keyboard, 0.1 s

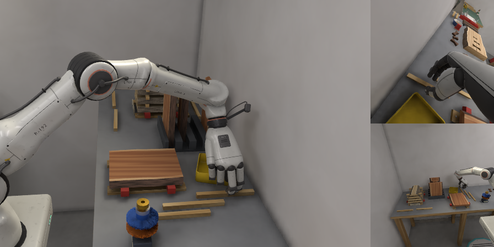R 200 686 982, 12 98 15, 20 12 -97, 30, tips 21 40 176, 33 93 178, 9 92 178, -14 57 94, -30 56 84. Base. Camera 741, 3 44 90, 100 -8 0

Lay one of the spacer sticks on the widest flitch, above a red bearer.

> f8
